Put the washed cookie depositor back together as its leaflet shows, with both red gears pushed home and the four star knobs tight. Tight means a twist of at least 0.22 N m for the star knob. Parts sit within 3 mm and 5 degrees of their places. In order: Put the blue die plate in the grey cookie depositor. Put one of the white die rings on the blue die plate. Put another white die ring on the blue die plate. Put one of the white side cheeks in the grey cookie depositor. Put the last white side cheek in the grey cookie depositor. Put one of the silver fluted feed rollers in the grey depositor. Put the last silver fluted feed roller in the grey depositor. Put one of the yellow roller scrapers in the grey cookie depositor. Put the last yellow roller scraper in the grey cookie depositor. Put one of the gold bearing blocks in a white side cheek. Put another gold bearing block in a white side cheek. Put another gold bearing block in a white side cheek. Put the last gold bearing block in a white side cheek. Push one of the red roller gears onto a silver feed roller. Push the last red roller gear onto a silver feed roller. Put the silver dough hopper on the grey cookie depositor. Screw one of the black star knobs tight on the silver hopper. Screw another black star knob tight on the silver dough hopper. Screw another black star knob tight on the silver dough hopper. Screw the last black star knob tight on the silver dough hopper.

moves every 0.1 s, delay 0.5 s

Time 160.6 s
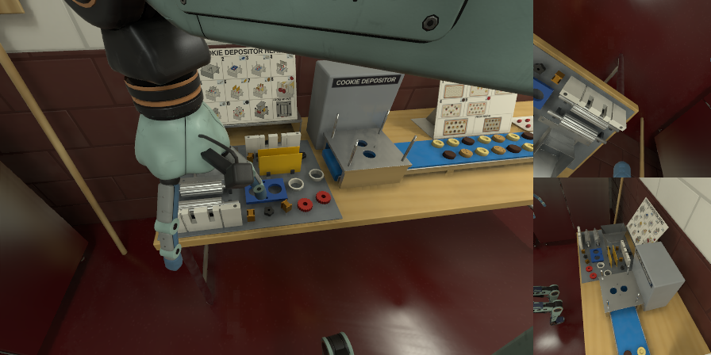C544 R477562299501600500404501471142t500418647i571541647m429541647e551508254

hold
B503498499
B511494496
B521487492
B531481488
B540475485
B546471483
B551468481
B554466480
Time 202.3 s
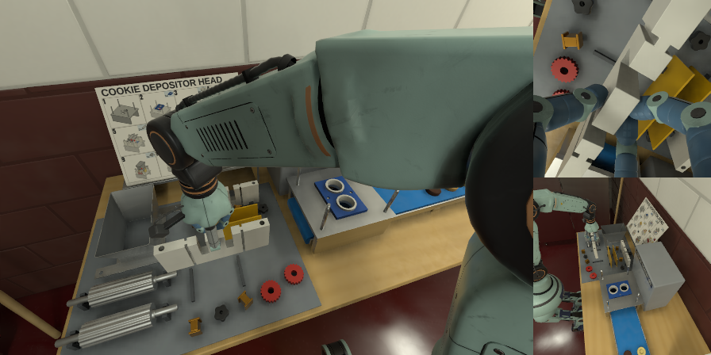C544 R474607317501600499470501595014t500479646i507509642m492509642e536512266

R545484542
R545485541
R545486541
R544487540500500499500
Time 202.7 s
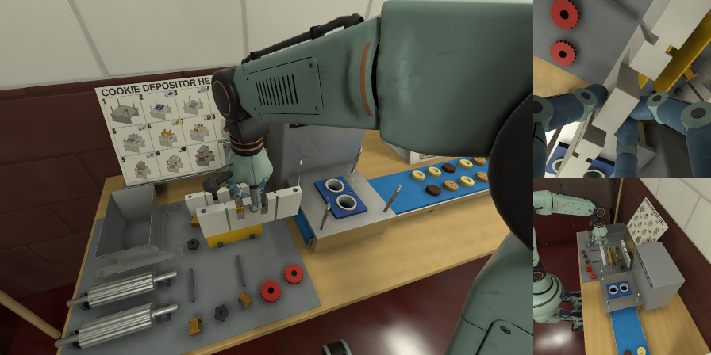C544 R493599335500600498470502595014t500479646i507509642m492509642e539511266

R546487542
R545487541
R544488540
R541490537i493490494m506491495
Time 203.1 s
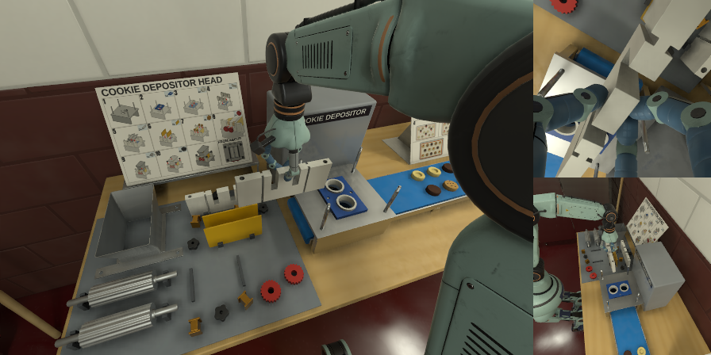C544 R513593352500600498470502595014t500479646i507509642m492509642e540513273

R538491533
R530494528
R521499523500500499500
R512504517
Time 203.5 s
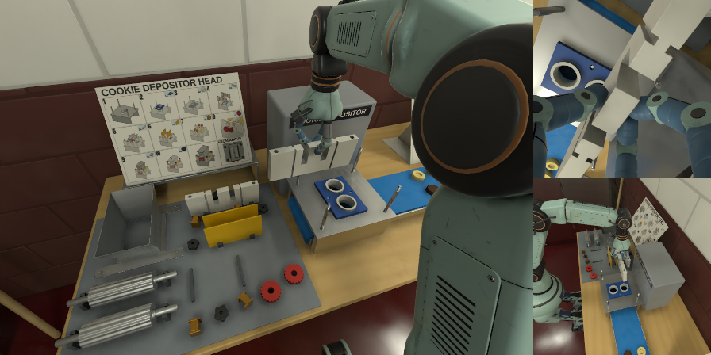C544 R532587370500600497470503595014t500479646i507509642m492509642e542519285

R503509513
R498508507
R498503503
hold
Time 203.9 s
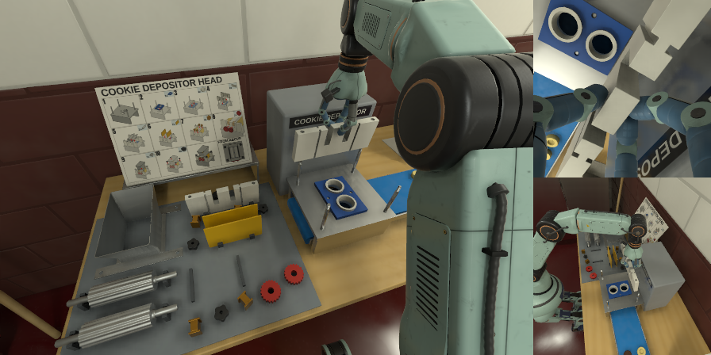C544 R548584384500600497470503595014t500479646i507509642m492509642e547528299

hold
hold
hold
hold
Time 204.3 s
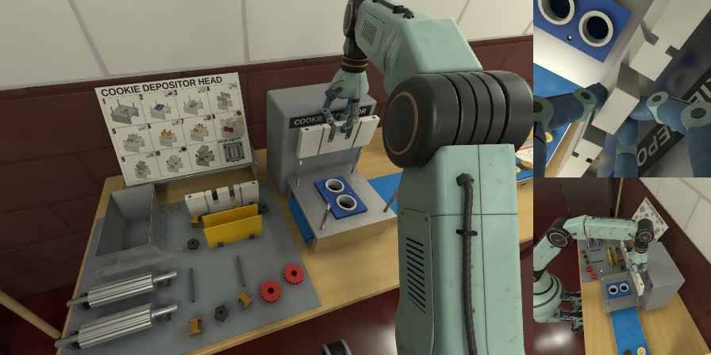C544 R550587390501600497470503595014t500479646i507509642m492509642e548533305

R500499499
Ri494489494m506490495
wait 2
R499501499497500500500
R499503499495500500500
R499503500
R500502500
R500503499
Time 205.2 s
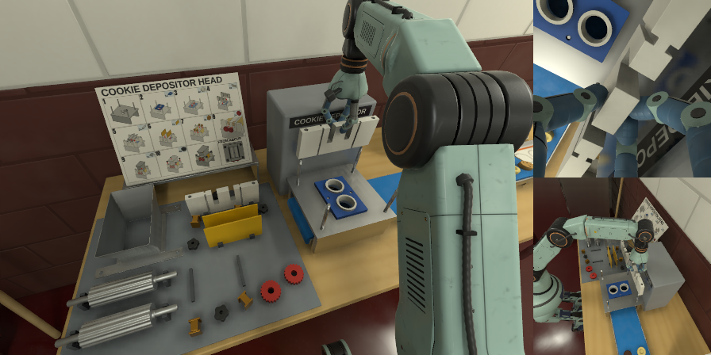C544 R550587390501600497470503595014t500479646i507509642m492509642e548533305

R500504499
R500504500
R500504500
R500505500
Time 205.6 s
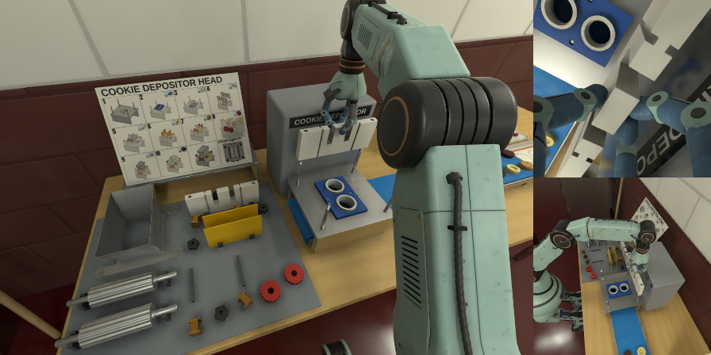C544 R550588390501600493470507595014t500479646i507509642m493509642e548536308

R500505500
hold
R500500499
hold
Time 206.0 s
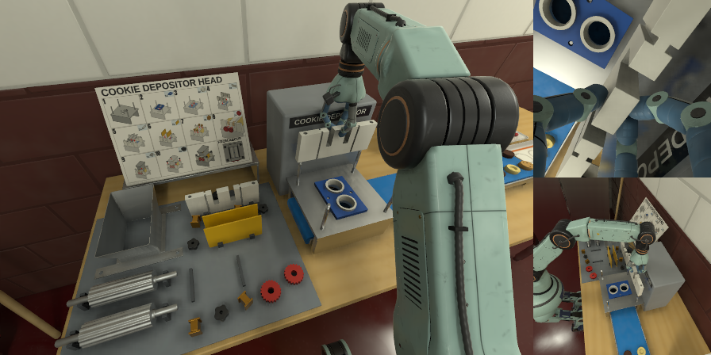C544 R550590390501600493470507595014t500479646i507509642m492509642e548535308

hold
R500502500
R500507500501500500500
R500512499507500502500
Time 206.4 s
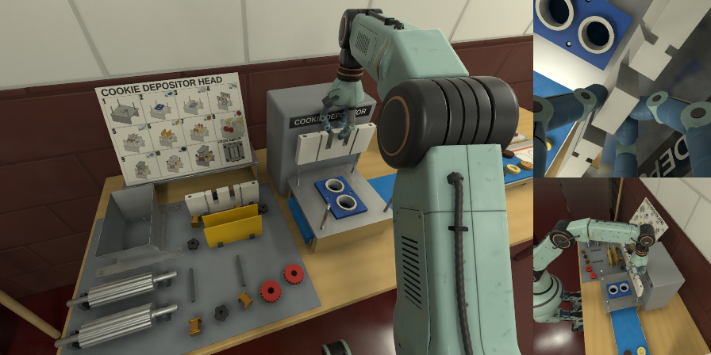C544 R550592390501600493470507595014t500479646i507509642m492509642e548535308

R500515498513500504500
R501517497514500504500
R501520498510501503500
R500523500506501502500
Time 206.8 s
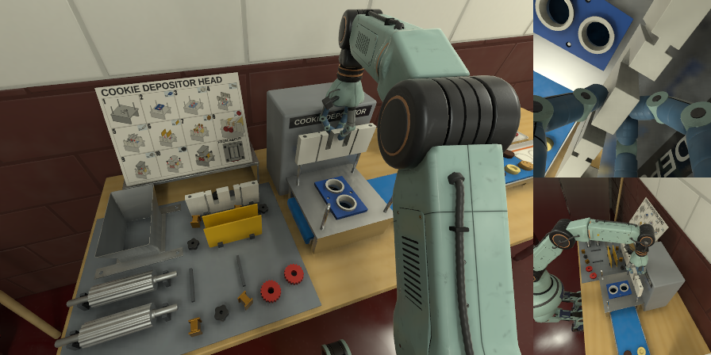C544 R550593390501600493470507595014t500479646i507509642m492509642e548535307

R500523501
R500522500
R500521500
R500517500i493487493m506488493
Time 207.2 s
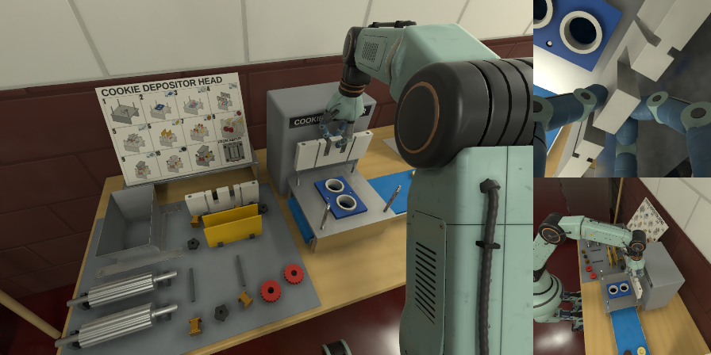C544 R550600390497600507470492595014t500479646i507510642m492509642e548527299

R500511500
R500507499
R500505499
hold
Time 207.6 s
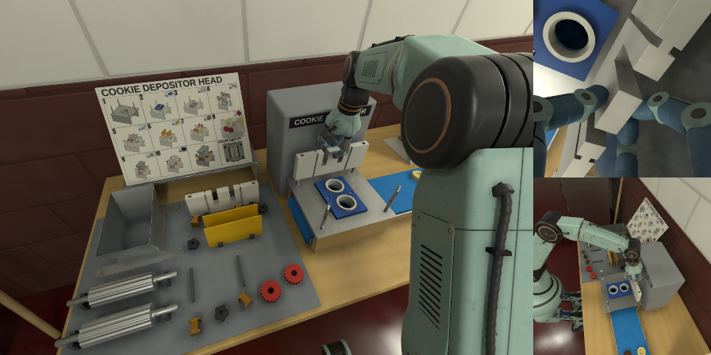C544 R550610390496599512471487595015t500480646i507510643m492510643e548527298

hold
Rt500515494i493486493
hold
R500500500t500511495i495489494m505490495
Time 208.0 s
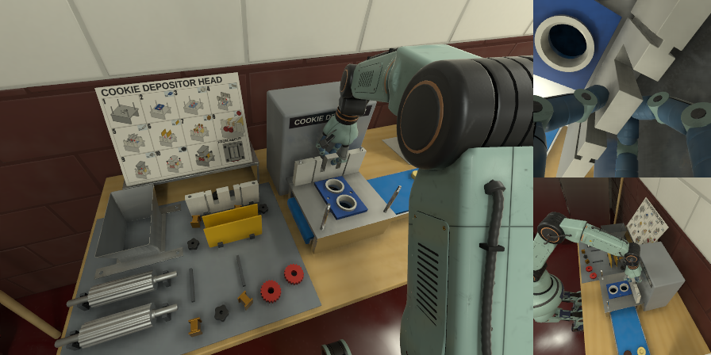C544 R550616390496599512471487595015t500480646i507511643m492511642e548528299

Rt500504498i498496498m502497498
Rt500499500i501501500m499501500
Rt500497500i503502500m497502500
Rt500496500i505502500m495502500
Rt500486500i519507502m481507502
Rt500488500i522506503m479506503
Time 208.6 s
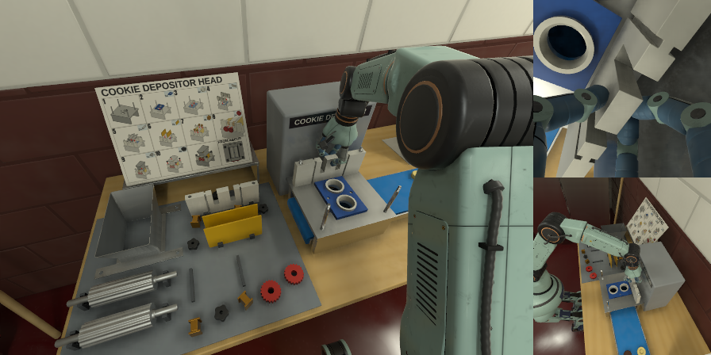C544 R550617390496599512471487595015t500480646i507510643m492511642e548528299

Rt500492501i516504503m484504503
hold
Ri502500501m498500501
R500498500
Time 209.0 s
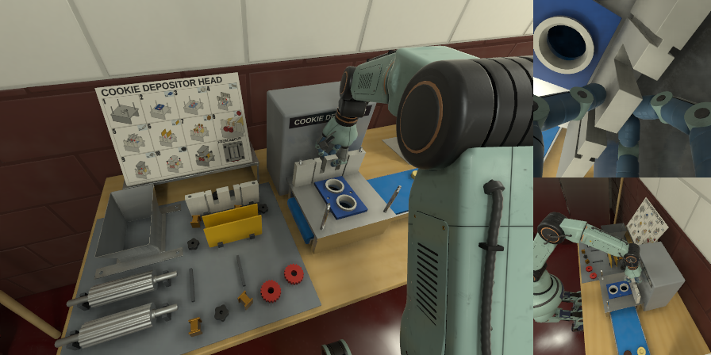C544 R550617390495599513471487595021t500476646i510513643m490513643e548528299

R500487500
R498476499
R488476494
R475481488m499500500
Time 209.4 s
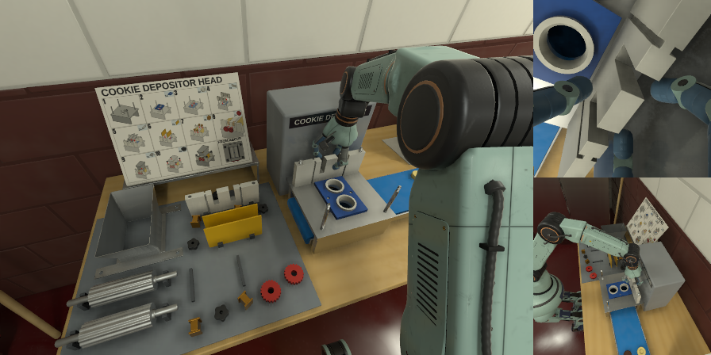C544 R550617390495599513471486595053t500465647i529518646m471518646e548528299

R461485481
R449486476
R443491475499499499500
R440497476498499499500
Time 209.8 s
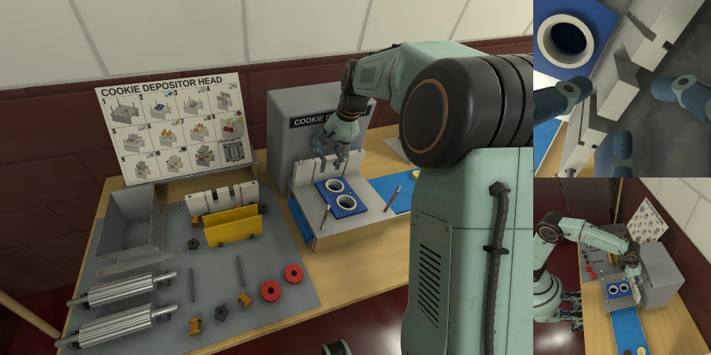C544 R550612390495599513471486595053t500465647i530518647m470518646e548526298

R438505480497500500500
R438511485496500500500
R438519491496500500500
R440524497496500500500
